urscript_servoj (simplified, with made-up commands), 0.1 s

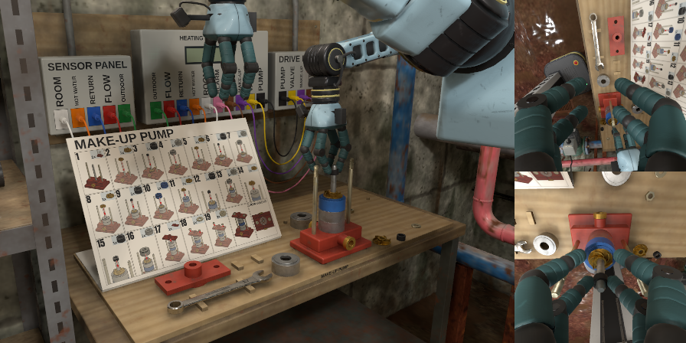R joints 90 31 -101 107 -88 80 0, 398 -61 201, -9 2 -100, -24 -97 0, 28, tips 19 -23 131, 19 22 131, -19 15 134, -19 -15 134. L joints 135 52 -121 112 -63 87 31, 423 213 383, 0 0 -100, 93 -37 0, 29, tips 19 23 131, 19 -23 131, -19 -23 131, -19 23 131. Torso joints 795. Base. Camera -110 757 464, 63 -73 -28, -76 -65 0
right: servoj([1.5646, 0.5324, -1.7548, 1.8731, -1.5426, 1.3932, 0.0058])
right: rq_move(190)
right: set_thumb([0.019, -0.023, 0.131])
right: set_index([0.019, 0.022, 0.131])
right: set_middle([-0.019, 0.015, 0.134])
right: set_ring([-0.019, -0.015, 0.134])
left: servoj([2.3649, 0.9011, -2.1108, 1.9565, -1.1031, 1.5152, 0.5332])
left: rq_move(188)
left: set_thumb([0.019, 0.023, 0.131])
left: set_index([0.019, -0.023, 0.131])
left: set_middle([-0.019, -0.023, 0.131])
left: set_ring([-0.019, 0.023, 0.131])
set_torso([0.795])
set_base([0.000, 0.000, 0.0000])

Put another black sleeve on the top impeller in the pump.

right: servoj([1.5129, 0.5202, -1.7336, 1.7586, -1.4391, 1.4081, -0.1125])
right: rq_move(191)
right: set_middle([-0.019, 0.000, 0.129])
right: set_ring([-0.019, 0.000, 0.129])
left: set_middle([-0.019, -0.022, 0.130])
left: set_ring([-0.019, 0.023, 0.132])
set_base([0.000, 0.000, -0.0001])
